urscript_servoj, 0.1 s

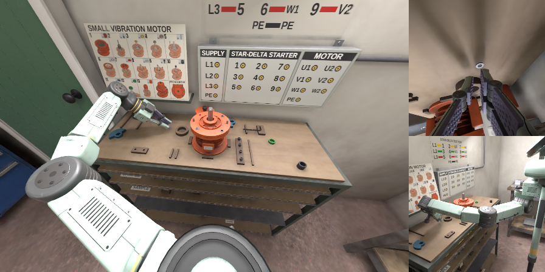R joints -77 94 84 66 50 87 -82, 753 291 59, 26 -60 -76, 96 10 25, 12. Torso joints 618. Base. Head 9 43. Camera 238 13 492, 72 11 -68, 15 -99 0
servoj([-1.3372, 1.6327, 1.4669, 1.1603, 0.8709, 1.5099, -1.4305])
rq_move(230)
set_torso([0.618])
set_base([0.000, 0.000, 0.0000])
set_head([0.1527, 0.7541])

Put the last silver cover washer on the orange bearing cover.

servoj([-1.3318, 1.6358, 1.4755, 1.1561, 0.8684, 1.5122, -1.4613])
